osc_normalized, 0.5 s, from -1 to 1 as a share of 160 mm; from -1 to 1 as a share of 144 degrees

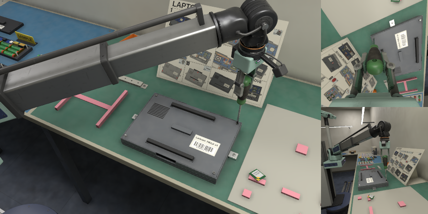R 591 -736 201, 0 0 -100, -94 35 0, 31. Base. Camera -58 -847 820, 58 35 -74, 46 -88 -6

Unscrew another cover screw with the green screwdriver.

[-0.001, -0.004, 0.000, 0.000, 0.000, 0.019, 0.55, 0.000, 0.000, 0.000]
